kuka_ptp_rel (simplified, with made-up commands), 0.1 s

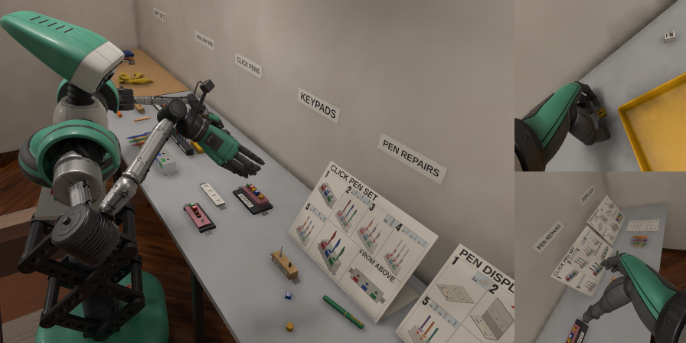R joints 54 87 -13 137 -113 85 -48, 477 -291 408, 66 46 -59, 43 -88 -20, 96, tips 15 -12 123, 21 106 124, 4 106 125, -13 107 122, -28 104 102. L joints 37 62 -30 63 61 -45 9, 567 580 1, -2 1 -100, -95 -30 1, 16, tips 17 -26 107, 17 -68 108, 6 -44 74, -10 -40 66, -21 -39 59. Torso joints 245. Base. Camera 223 -1138 919, 27 79 -54, 95 -29 6

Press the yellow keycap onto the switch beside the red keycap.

R: PTP_REL {A1 -0.04, A2 0.14, A3 0.02, A4 0.02, A5 0.07, A6 -0.11, A7 0.03}
L: PTP_REL {A1 -0.04, A2 0.04, A3 0.01, A4 0.06, A5 -0.01, A6 0.00, A7 0.05}
L: GRIP(9.5)
L: SET_index({index_x 0.0, index_y 1.4, index_z -0.1})
